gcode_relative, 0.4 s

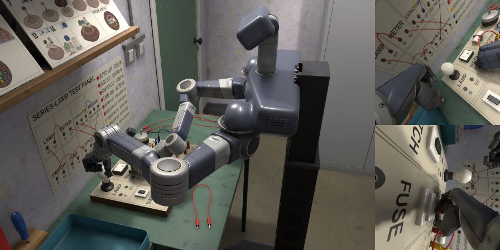R 527 68 39, 56 -45 -69, 63 78 1, 0, tips 14 37 106, 18 58 110, 6 45 63, -10 43 56, -22 41 51. L 553 264 160, 0 0 -100, -90 43 0, 10, tips 18 -29 106, 18 -65 108, 6 -43 74, -10 -41 66, -22 -39 59. Base. Camera -44 1039 874, 28 -82 -50, -95 -30 -5

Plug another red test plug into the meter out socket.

T1 G91 G1 X0.2 Y0.9 Z5.3 A-0.2 B-0.3 C-0.1 S11.0
T1 M100 (thumb) -2.2 -24.1 11.2
T1 M100 (index) -4.9 23.7 10.1
T1 M100 (middle) 0.0 -1.6 8.4
T1 M100 (ring) 0.2 -1.9 7.4
T1 M100 (little) 0.2 -2.0 5.1
T2 G91 G1 X-0.2 Y0.1 Z0.1 A0.0 B0.0 C0.0 S9.8
